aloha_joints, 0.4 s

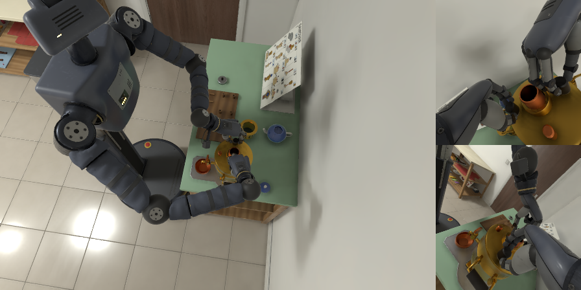R joints 59 28 -60 62 108 -86 -88, 546 -110 254, -8 20 -98, -38 90 21, 23, tips 15 28 125, 24 66 126, 6 65 126, -10 40 66, -21 39 60. L joints 45 15 -70 104 -2 -97 78, 535 12 254, 21 4 -98, -96 -19 -21, 23, tips 15 -27 125, 24 -65 126, 6 -66 126, -10 -40 66, -21 -39 60. Torso joints 827. Base. Camera 542 -484 1313, -7 40 -92, 98 19 1
[0.779, 0.256, -1.218, 1.816, -0.029, -1.692, 1.360, 0.24, 0.015, -0.027, 0.125, 0.024, -0.065, 0.126, 0.006, -0.066, 0.126, -0.010, -0.040, 0.066, -0.021, -0.039, 0.060, 1.024, 0.480, -1.040, 1.079, 1.892, -1.502, -1.537, 0.24, 0.015, 0.028, 0.125, 0.024, 0.066, 0.126, 0.006, 0.065, 0.126, -0.010, 0.040, 0.066, -0.021, 0.039, 0.060, 0.827, 0.000, 0.000, 0.000]

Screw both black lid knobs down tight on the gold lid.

[0.787, 0.351, -1.222, 1.881, 0.051, -1.524, 1.240, 0.06, 0.017, -0.046, 0.119, 0.023, -0.055, 0.122, 0.005, -0.058, 0.122, -0.010, -0.040, 0.062, -0.020, -0.039, 0.057, 0.955, 0.572, -1.007, 1.253, 1.855, -1.327, -1.336, 0.07, 0.016, 0.038, 0.122, 0.023, 0.062, 0.124, 0.006, 0.060, 0.124, -0.010, 0.040, 0.063, -0.020, 0.039, 0.057, 0.827, 0.000, 0.000, 0.000]
